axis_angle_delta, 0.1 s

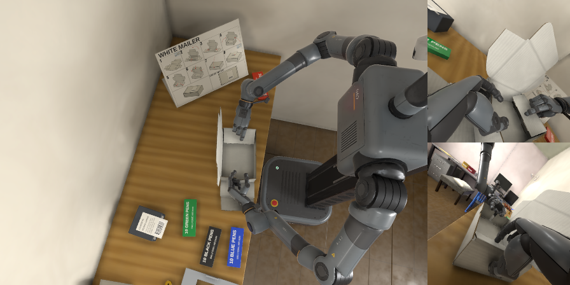R 439 -88 60, 6 31 -95, 14 94 31, 26, tips 15 18 124, 26 76 125, 6 45 68, -13 42 60. L 420 115 70, -7 -98 -17, -99 5 14, 19, tips 17 -22 123, 26 -71 125, 6 -44 75, -13 -40 67. Base. Camera 486 406 1309, 6 -33 -94, -99 -15 -1

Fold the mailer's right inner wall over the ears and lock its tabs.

right position: 0.2 0.1 -0.1; rotation: -0.37 0.91 -0.17 0.2; gripper: 0.0; thumb: 0.3 2.6 -0.6; index: -0.2 -2.4 -0.6; middle: 0.0 -0.1 0.4; ring: 0.0 -0.1 0.3
left position: -0.3 0.3 -1.4; rotation: 0.06 0.96 0.29 1.2; gripper: 2.6; thumb: -0.9 0.5 -0.1; index: 0.0 -0.4 0.0; middle: 0.0 0.0 0.0; ring: 0.0 0.0 0.0
base: 0.0 0.0 0.0
